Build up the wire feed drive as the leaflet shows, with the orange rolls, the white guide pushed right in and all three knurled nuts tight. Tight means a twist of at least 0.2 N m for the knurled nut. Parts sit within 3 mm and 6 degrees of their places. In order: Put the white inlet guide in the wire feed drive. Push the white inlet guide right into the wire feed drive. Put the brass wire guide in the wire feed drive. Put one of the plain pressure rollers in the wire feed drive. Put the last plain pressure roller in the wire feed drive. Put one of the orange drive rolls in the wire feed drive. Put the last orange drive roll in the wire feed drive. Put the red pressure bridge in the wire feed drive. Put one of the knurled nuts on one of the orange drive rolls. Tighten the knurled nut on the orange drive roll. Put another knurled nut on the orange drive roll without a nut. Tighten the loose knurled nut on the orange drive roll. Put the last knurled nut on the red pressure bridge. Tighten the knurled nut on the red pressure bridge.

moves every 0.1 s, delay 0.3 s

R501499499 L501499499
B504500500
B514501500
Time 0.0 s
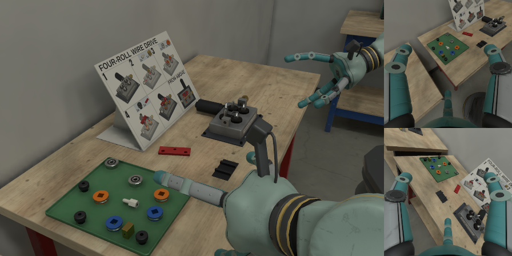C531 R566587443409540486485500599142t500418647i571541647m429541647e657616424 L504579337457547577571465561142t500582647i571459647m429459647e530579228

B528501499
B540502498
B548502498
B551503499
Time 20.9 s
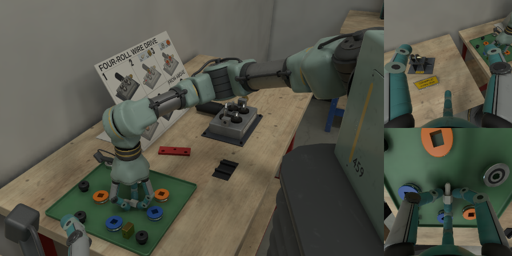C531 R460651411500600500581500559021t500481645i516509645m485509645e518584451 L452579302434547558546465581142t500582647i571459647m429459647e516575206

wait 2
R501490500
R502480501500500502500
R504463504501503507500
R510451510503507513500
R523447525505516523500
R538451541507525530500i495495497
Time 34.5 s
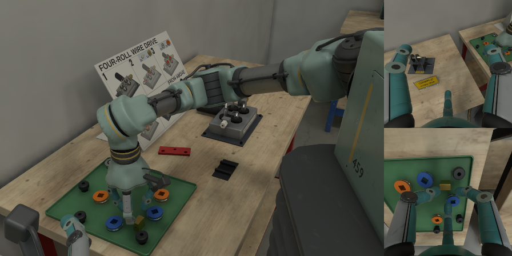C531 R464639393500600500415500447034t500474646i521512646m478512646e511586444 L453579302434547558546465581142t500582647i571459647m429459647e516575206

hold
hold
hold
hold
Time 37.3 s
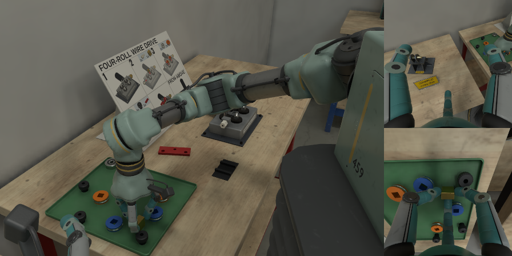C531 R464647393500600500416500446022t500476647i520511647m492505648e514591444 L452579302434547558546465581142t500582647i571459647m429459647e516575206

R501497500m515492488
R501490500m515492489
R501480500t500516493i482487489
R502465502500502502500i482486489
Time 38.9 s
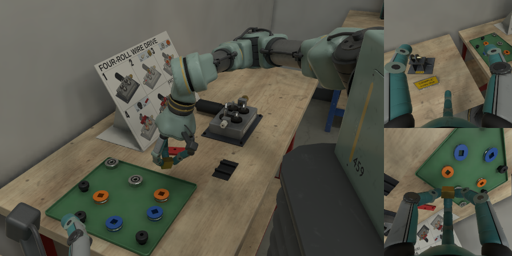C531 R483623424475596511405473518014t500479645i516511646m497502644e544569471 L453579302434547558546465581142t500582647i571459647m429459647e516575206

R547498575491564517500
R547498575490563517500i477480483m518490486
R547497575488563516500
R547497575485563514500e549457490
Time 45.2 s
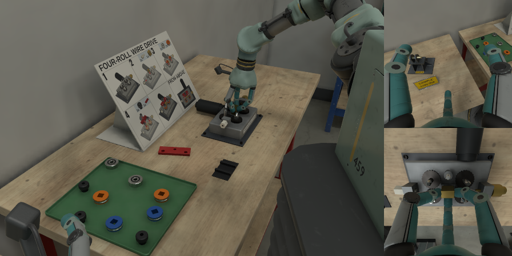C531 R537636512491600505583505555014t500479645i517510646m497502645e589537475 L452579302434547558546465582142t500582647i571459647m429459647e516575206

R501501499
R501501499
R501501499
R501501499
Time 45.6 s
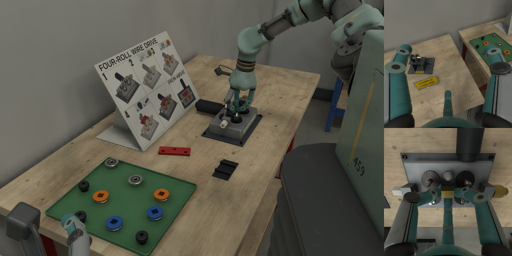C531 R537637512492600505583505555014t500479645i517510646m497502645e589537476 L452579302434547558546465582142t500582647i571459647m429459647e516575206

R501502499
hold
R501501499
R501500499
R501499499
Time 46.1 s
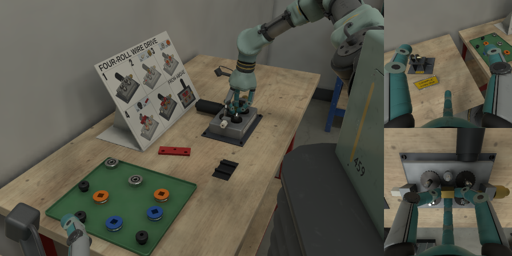C531 R537638512491600505584505555014t500479645i517510646m497502645e588538476 L453579302434547558546465582142t500582647i571459647m429459647e516575206

R501499498
Rm510494494
R500497499
R500498499
R500497500
R501497500
hold
R502499500
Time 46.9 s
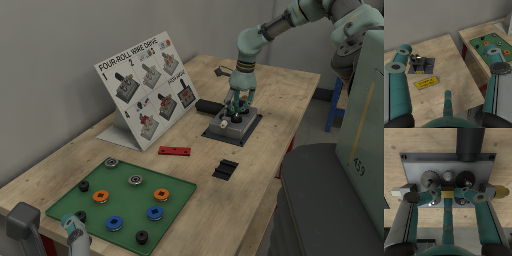C531 R537637512492600505583505555014t500479645i517510646m497502645e588537476 L452579302434547558546465582142t500582647i571459647m429459647e516575206

R502500500
R501501499
R501502499
hold
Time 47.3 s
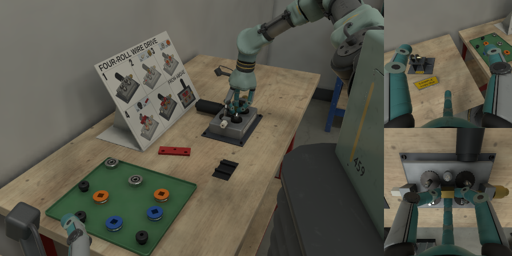C531 R537637512492600505583505555014t500479645i517510646m497502645e588537476 L452579302434547558546465582142t500582647i571459647m429459647e516575206

hold
R501501500
R502499499
hold
R502499498
R502498497
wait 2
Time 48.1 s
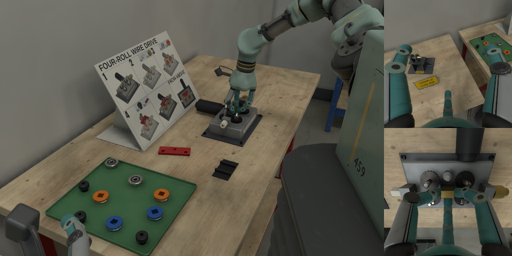C531 R537637512491600505584505555014t500479645i517510646m497502645e588537476 L452579302434547558546465582142t500582647i571459647m429459647e516575206

R501497497
R500498497
R500499498
R500500498
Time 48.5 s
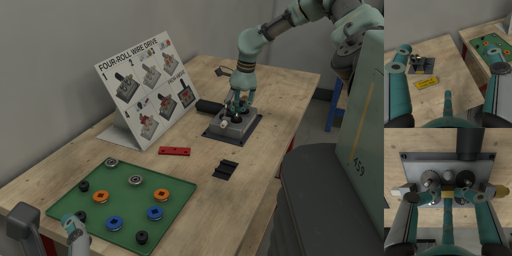C531 R537637512491600505583505555014t500479645i517510646m497502645e589537476 L452579302434547558546465582142t500582647i571459647m429459647e516575206

R501501498
R501502498
hold
R501503499
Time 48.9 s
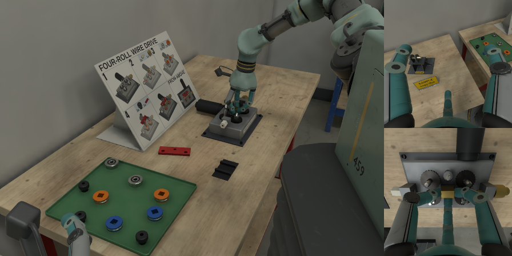C531 R537637512491600505584505555014t500479645i517510646m497502645e589537476 L452579302434547558546465582142t500582647i571459647m429459647e516575206

hold
R501502499t501523487
R501501498
R499500497
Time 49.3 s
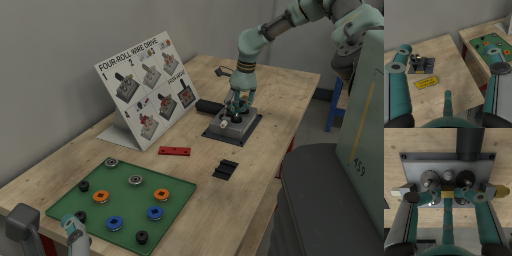C531 R537638512491599505584505555013t500479645i517510646m497502645e589537476 L452579302434547558546465582142t500582647i571459647m429459647e516575206

hold
R499499498
R499498499
R500499499
hold
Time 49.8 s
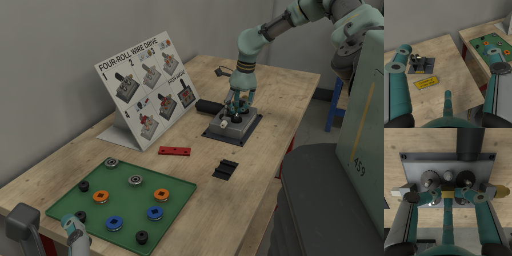C531 R537638512491600505584505555013t500479645i517510646m497502645e588537476 L453579302434547558546465582142t500582647i571459647m429459647e516575206

R500500499
hold
R500501499
hold
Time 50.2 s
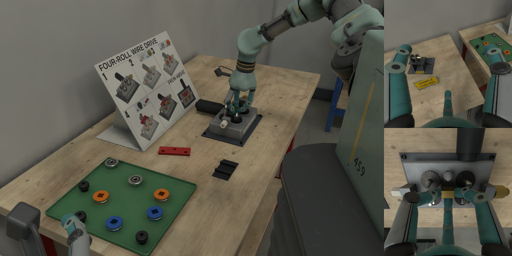C531 R537638512492600505584504555013t500479645i517510646m497502645e588537476 L452579302434547558546465581142t500582647i571459647m429459647e516575206

R498500499
R498499500
R498499501
R499498501
R500498500
R501499499
hold
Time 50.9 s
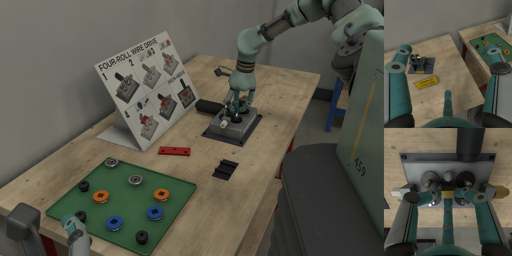C531 R537637512492600505584504555014t500479645i517510646m497502645e588538476 L453579302434547558546465582142t500582647i571459647m429459647e516575206

R501500499
hold
R500501500
R500500501
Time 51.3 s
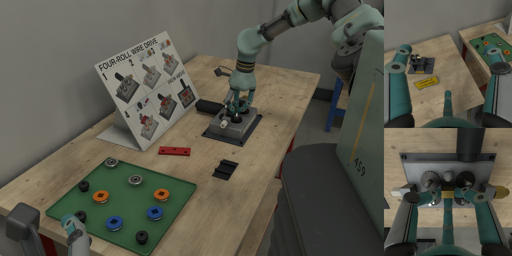C531 R537637512492600505583504555014t500479645i517510646m497502645e588537476 L452579302434547558546465582142t500582647i571459647m429459647e516575206

R501499502
R501499501
R501499499
R501500499
hold
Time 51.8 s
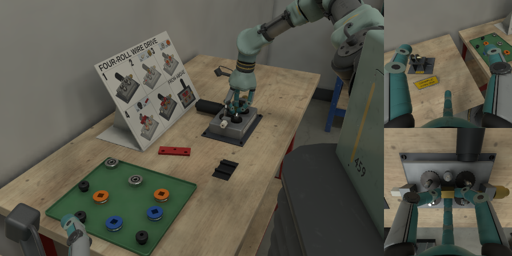C531 R537637512492600505583505555014t500479645i517510646m497502645e588538476 L453579302434547558546465581142t500582647i571459647m429459647e516575206

R501501499
hold
R502500500
R503499501
hold
R504498500
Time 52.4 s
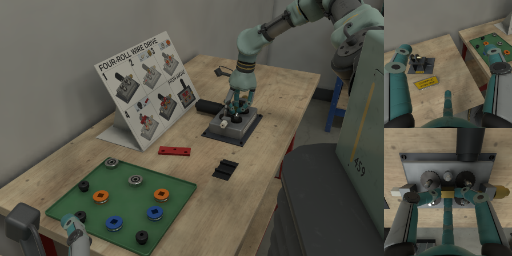C531 R537638512491600505584505555014t500479645i517510646m497502645e588537476 L453579302434547558546465582142t500582647i571459647m429459647e516575206

hold
hold
R504497499
hold
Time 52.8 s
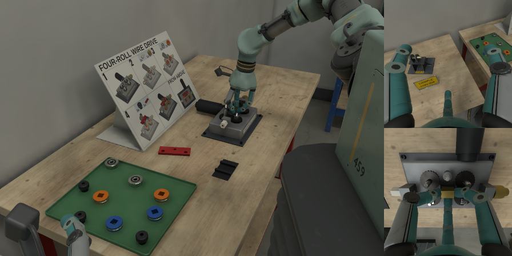C531 R537637512491600505583505555014t500479645i517510646m497502645e588537476 L452579302434547558546465582142t500582647i571459647m429459647e516575206

R503499498
R502500499500500500500
R502501500
R502502500
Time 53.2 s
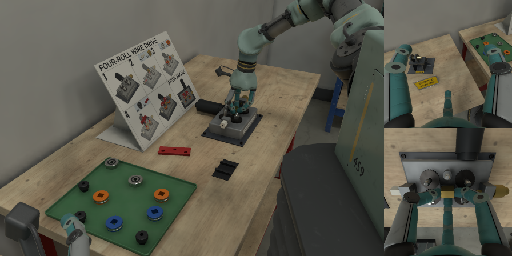C531 R537637512491600504583505555014t500479645i517510646m497502645e589537475 L452579302434547558546465582142t500582647i571459647m429459647e516575206

hold
R502502500
R501503500t501523487i477477480m509495494
R501502499
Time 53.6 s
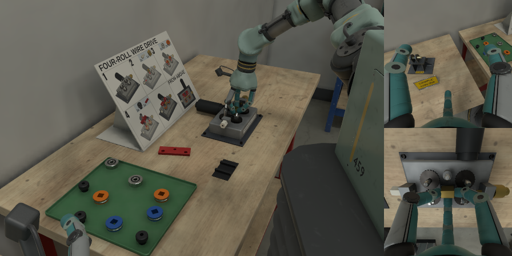C531 R537638512491599505583505555013t500479645i517509646m497502645e589537476 L452579302434547558546465582142t500582647i571459647m429459647e516575206

R501501499
hold
hold
R502500498
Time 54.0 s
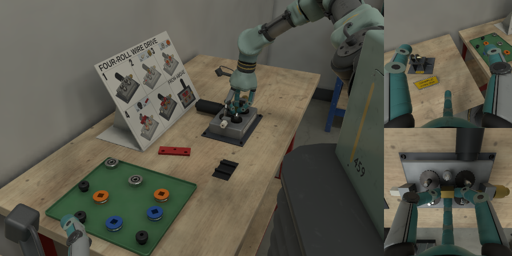C531 R537638512491599505584505555013t500479645i517509645m497501645e588537476 L452579302434547558546465581142t500582647i571459647m429459647e516575206

R502499497
R501499498
R501500498
R501501498
R501501498
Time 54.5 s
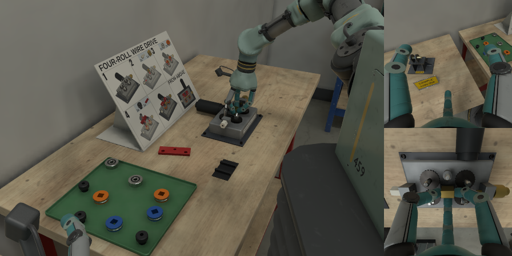C531 R537638512491599505584505555013t500479645i517510645m497502645e589537476 L452579302434547558546465582142t500582647i571459647m429459647e516575206

hold
R500501497
R500500496
R500499495
R499498495
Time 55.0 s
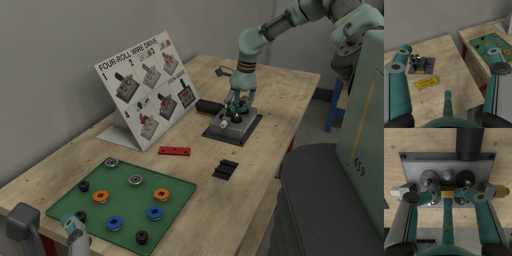C531 R537638512491599505584505555013t500479645i517510645m497502645e588537476 L452579302434547558546465581142t500582647i571459647m429459647e516575206

R499498498
R500499499
R500500499
hold
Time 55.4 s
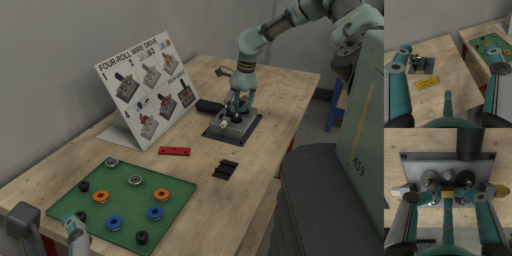C531 R537638512491600505584505555013t500479645i518510646m497502645e589537476 L452579302434547558546465582142t500582647i571459647m429459647e516575206

R500501498
hold
R499501498
R497500497t501522488i476477480m508494494
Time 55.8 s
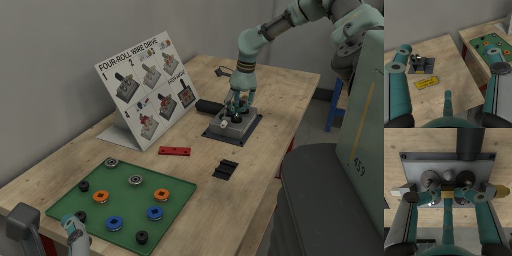C531 R537638512491600505584505555013t500479645i518510646m497502645e588537476 L452579302434547558546465582142t500582647i571459647m429459647e516575206

R497499497
hold
R497498498
R498498499
R499499499
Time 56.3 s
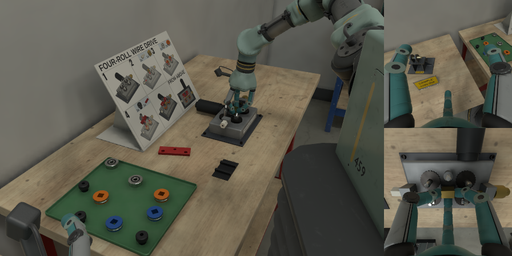C531 R537638512492600505584504555014t500479645i517510645m497502645e588537476 L453579302434547558546465582142t500582647i571459647m429459647e516575206

hold
R500500499
R500501499
R499501499
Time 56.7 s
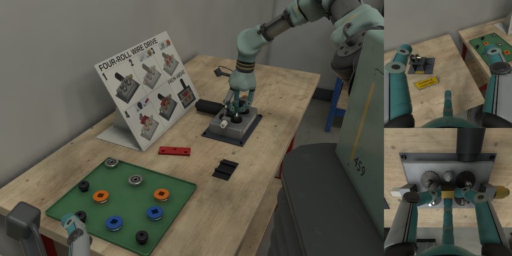C531 R537638512492600505584504555014t500479645i517510645m497502645e588537476 L452579302434547558546465582142t500582647i571459647m429459647e516575206

R497500498
R497499499
R498498500
R500499500
R500500500
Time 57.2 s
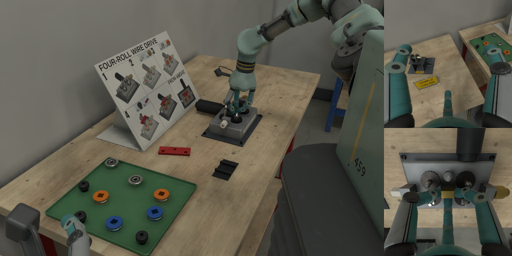C531 R537638512492600505584504555014t500479645i517510645m497502645e588537476 L453579302434547558546465582142t500582647i571459647m429459647e516575206

hold
R500501500
hold
hold
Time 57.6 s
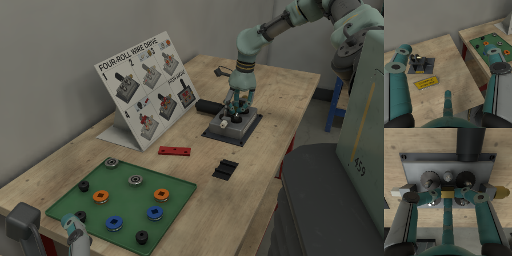C531 R537638512492600504583505555014t500479645i517510645m497502645e588537476 L453579302434547558546465582142t500582647i571459647m429459647e516575206

R499499501
R500500501
R500500500
hold
R501500500
hold
R501499501
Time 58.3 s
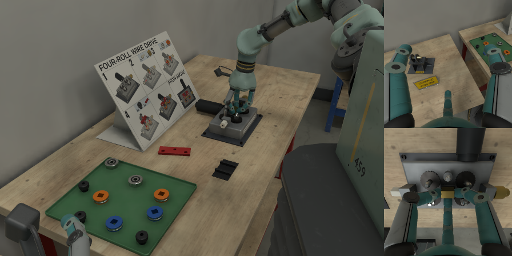C531 R537638512491600504583505555014t500479645i517510645m497502645e588537476 L453579302434547558546465581142t500582647i571459647m429459647e516575206

R500498501
R500499500
R500500500
hold
R501501499
R501501500
R501499501
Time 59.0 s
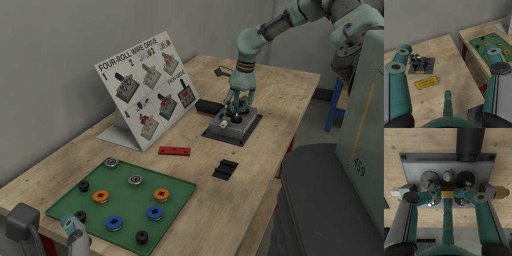C531 R537638512491600504583505555014t500479645i517510645m497502645e588537476 L452579302434547558546465582142t500582647i571459647m429459647e516575206

R502499502
R502499501
R503498500
R502498500t501522488m509495495
R501499501
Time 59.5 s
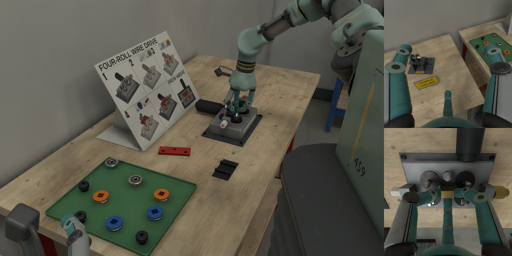C531 R537638512491600504583505555014t500479645i517510645m497502645e588537476 L452579302434547558546465582142t500582647i571459647m429459647e516575206

R501500501
R501501500
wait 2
R502500499
R503499499
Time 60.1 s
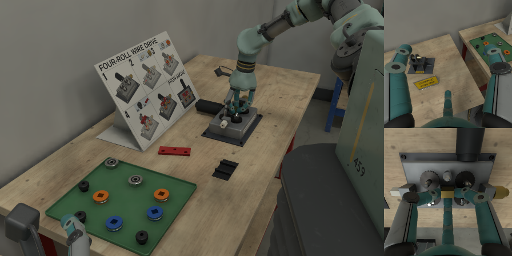C531 R537638512491600504583505555014t500479645i517510645m497502645e588537476 L452579302434547558546465582142t500582647i571459647m429459647e516575206

hold
R502498498
R501498498
hold
R500497498
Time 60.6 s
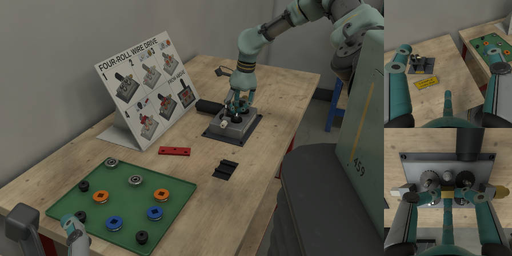C531 R537638512491600504583505555014t500479645i517510645m497502645e588537476 L452579302434547558546465582142t500582647i571459647m429459647e516575206

hold
R499499499
hold
R500501499
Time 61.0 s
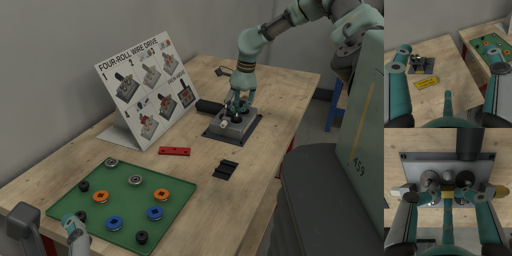C531 R537638512491600504583505555014t500479645i517510645m497502645e588537476 L453579302434547558546465582142t500582647i571459647m429459647e516575206

R500501499
hold
hold
R501500498
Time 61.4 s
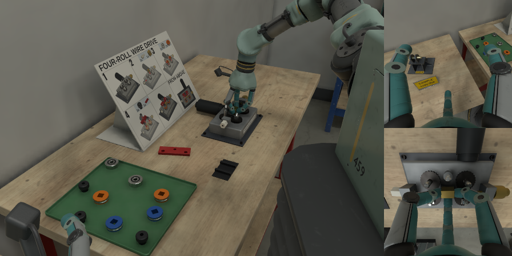C531 R537638512491600505584505555014t500479645i517510645m497502645e588537476 L453579302434547558546465582142t500582647i571459647m429459647e516575206

R501499499
R500499499
hold
R500498499
R501498499
R501497499
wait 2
Rt501517492i480485487m507496496
Rt500506498i494493497m502499499
Rt500499500i501500500m499500500
Rt500498500i502500500m498501500
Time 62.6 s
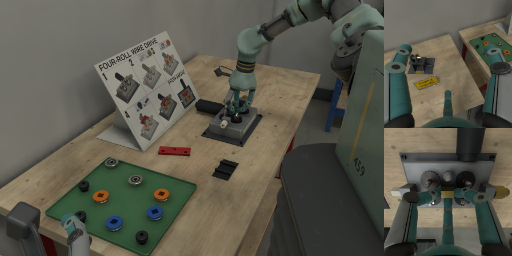C531 R537638512491600504583505555014t500479645i517510645m497502645e588537476 L452579302434547558546465582142t500582647i571459647m429459647e516575206

Rt500497500i503501500m497502500
R500497499t500501499i499499499m500500499
R501490499t500496500i503501500m496502500
R500480497t500487501i511505500m481511501
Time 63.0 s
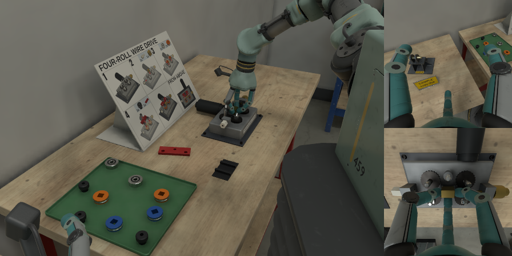C531 R537637512491600504583505555018t500477645i519512646m495503646e588537476 L452579302434547558546465582142t500582647i571459647m429459647e516575206

R494468490500497500500t500485501i514507500m477513501
R486460479501494500500t500491501i509504500
R472464461508488501500t500499500i502501500
R460473445515483503500t500503500e501486497
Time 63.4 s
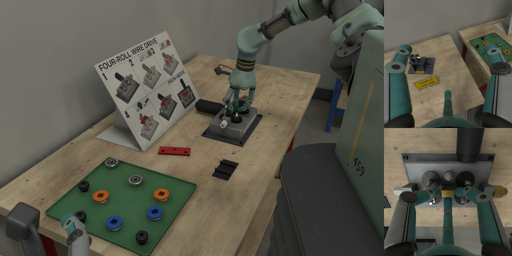C531 R536635512491600504583505555027t500472645i522513646m491505645e589536475 L452579302434547558546465582142t500582647i571459647m429459647e516575206

R450485433522475505500e494496500
R447492429525471507500e487509504
R455496441521474507500
R467496458515480506500
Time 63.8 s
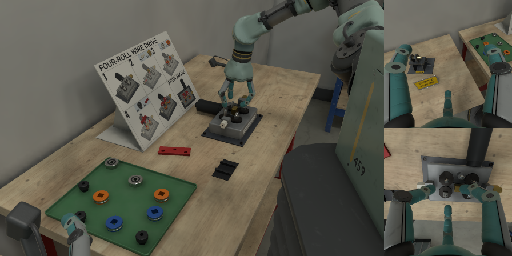C531 R530625503490599509578502563052t500464646i530517646m472516646e591530474 L453579302434547558546465582142t500582647i571459647m429459647e516575206

R478497472510487504500
R484498479507490503500
R487499481505491502500e491515503
R488499482505491501500e496522504
